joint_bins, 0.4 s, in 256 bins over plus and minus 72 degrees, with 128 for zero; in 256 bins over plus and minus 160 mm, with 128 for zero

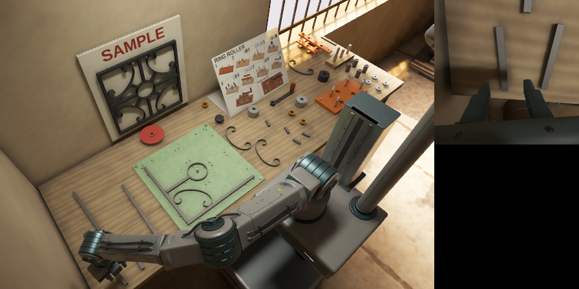R joints -3 74 -55 65 59 68 30, 666 -247 73, -1 0 -100, -99 -16 1, 44. Torso joints 582. Base. Camera 612 192 1134, -40 -47 -79, -76 65 0

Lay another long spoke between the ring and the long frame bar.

128 129 128 126 128 128 130 102 128 128 128 128
